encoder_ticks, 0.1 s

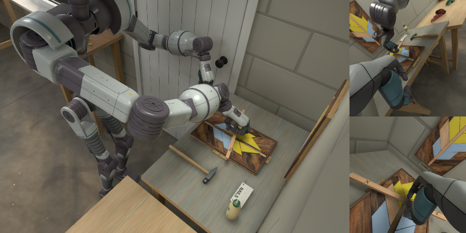R joints 91 11 -108 85 40 -71 96, 736 136 916, 5 -3 -100, 100 -7 5, 1, tips 24 44 134, 27 73 136, 9 56 78. L joints 4 44 6 123 63 -78 -23, 488 330 948, 0 0 -100, -72 70 0, 8, tips 24 -38 133, 26 -78 135, 9 -55 93. Torso joints 557. Base. Camera 787 -750 1897, -27 63 -73, 90 43 3
3083,2168,819,3017,2508,1245,3137,1,24,44,134,27,73,136,9,56,78,2098,2546,2112,3451,2766,1161,1792,8,24,-38,133,26,-78,135,9,-55,93,557,0,0,2048

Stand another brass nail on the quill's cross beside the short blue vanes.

3094,2194,801,3042,2481,1329,3085,0,26,57,126,29,60,129,9,56,78,2099,2547,2112,3452,2766,1161,1792,8,24,-38,133,26,-78,135,9,-55,93,557,0,0,2048
